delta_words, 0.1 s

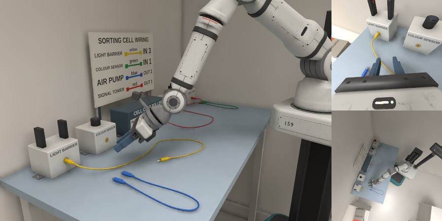R -147 329 723, -78 63 1, 1 -1 100, 34. Base. Camera 406, 0 29 96, 100 1 0

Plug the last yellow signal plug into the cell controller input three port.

R right 46 down 1 away 17 ccw 11 B500500500
